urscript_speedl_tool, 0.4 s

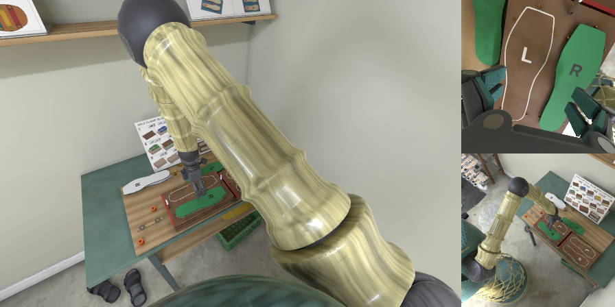R -168 736 565, 0 100 -1, 53 0 -85, 112. Base. Camera 845, 0 67 74, 100 0 0

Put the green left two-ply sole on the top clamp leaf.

speedl(in_tool([0.126, -0.223, -0.016, 0.01, 0.01, -0.14]), a=5)
rq_move(0)
set_base([0.000, 0.000, 0.000])
